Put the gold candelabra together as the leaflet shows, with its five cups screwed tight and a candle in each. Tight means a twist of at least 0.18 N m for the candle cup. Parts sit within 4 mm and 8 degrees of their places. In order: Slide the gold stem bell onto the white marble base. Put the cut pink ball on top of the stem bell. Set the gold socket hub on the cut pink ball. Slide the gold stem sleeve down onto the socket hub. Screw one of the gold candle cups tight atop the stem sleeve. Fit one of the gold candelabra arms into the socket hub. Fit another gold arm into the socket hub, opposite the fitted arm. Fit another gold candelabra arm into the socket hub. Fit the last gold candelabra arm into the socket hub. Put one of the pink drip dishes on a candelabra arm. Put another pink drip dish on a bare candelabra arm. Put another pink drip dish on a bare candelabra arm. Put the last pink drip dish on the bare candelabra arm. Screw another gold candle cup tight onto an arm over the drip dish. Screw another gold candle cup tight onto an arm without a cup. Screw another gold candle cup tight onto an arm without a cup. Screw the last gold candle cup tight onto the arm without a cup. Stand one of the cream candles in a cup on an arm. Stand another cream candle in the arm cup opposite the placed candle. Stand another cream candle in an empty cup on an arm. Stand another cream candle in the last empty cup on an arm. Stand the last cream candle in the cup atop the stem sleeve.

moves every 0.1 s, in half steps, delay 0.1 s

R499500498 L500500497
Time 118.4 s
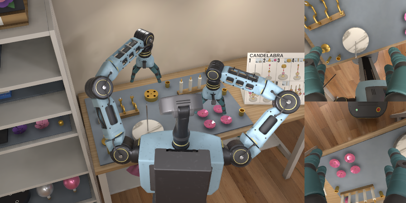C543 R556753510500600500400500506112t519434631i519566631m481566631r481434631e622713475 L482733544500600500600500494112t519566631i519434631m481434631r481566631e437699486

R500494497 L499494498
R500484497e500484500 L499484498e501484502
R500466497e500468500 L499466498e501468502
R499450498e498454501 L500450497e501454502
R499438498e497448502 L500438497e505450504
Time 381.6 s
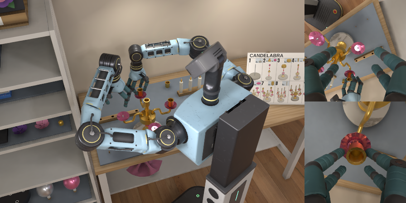C543 R470766562500600497427498431035t519474632i519525631m481525631r481474631e546710569 L451731503503599510403500524065t518540631i519459631m481460631r481540631e436705428

R494498479501368504500e487510492
R500498477501366504500e493512498
R505498476501366504500e497508500
R510498480498366504500e500508503
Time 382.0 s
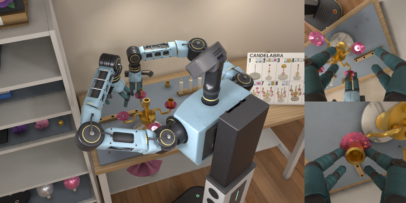C543 R468766559500600497502497400035t519474632i519525631m481525631r481474631e545712568 L451731503503599510403500524065t518540631i519459631m481460631r481540631e436705428

R514500482500366503500e504508505
R516498485501366504500e506506508
R519498485501366504500e511512512
R522498489499366506500e512508513
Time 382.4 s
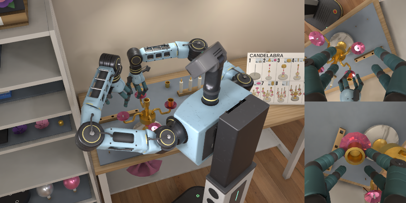C543 R470766555500600497575498434035t519474632i519525631m481525631r481474631e545713569 L451731503503599510403500524065t518540631i519459631m481460631r481540631e436705428

R522500493500370503500e511510512
R518500497500404503500e509504508
Re504506505
R507498500500484500500
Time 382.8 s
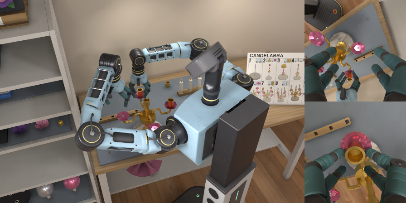C543 R473766554500600497600500505035t519474632i519525631m481525631r481474631e548714572 L452731503503599510403500524065t518540631i519459631m481460631r481540631e436705428

R504498499
R503498500500500500500
Rt500505499i500497500m500497500r500504499
Rt500508499i500494500m500494500r500507499
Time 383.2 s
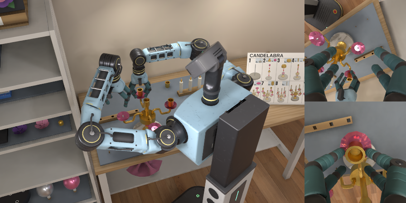C543 R473766554500600497599500512035t519474631i519525631m481525631r481474631e548714572 L451731503503599510403500524065t518540631i519459631m481460631r481540631e436705428

R501498502500502500500t500510497i500486496m500486496r500515496
R501498502500504500500t500505500i500496500m500495500r500504500
R501500502500506500500t500499500i500501500m500497501r500503501
R500500500500520500500m500499502r500501502
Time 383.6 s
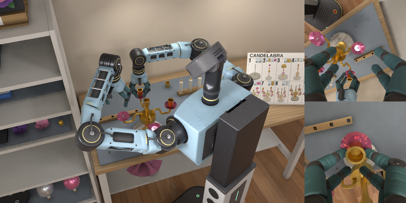C543 R473766554500600497599500511027t519480631i519522631m481516630r481484630e548715572 L452731503503599510403500524065t518540631i519459631m481460631r481540631e436705428

R497500500502538499500t500505499i500491498m500495499r500505499
R491500502502570499500t500516495i500475491m500480491r500520491
R486500505502602499500t500525489i500463481m500468481r500532481e488490487
R484500509500624497500t500526487i500461478m500470480r500530480e486490485
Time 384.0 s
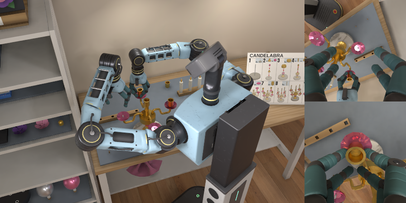C543 R471766554500600497598499482024t519481631i519521631m481507627r481493627e547715571 L452731503503599510403500524065t518540631i519459631m481460631r481540631e436705428

R487498512500632497500t500527487i500460477m500475483r500525483e486488485
R489498516500634497500
R492500519500636497500
R496500521500636497500e495496494
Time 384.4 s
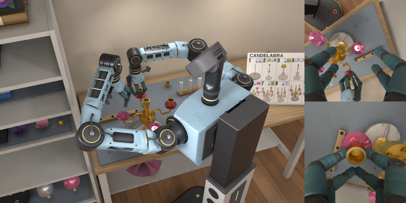C543 R469766557500600497554498416023t519482630i519521631m481505626r481495626e545713569 L451731503503599510403500524065t518540631i519459631m481460631r481540631e436705428

R500500520500636497500e500494497
R506498521500634497500e503490500
R510500520500634497500e507488502
R513500518500634497500
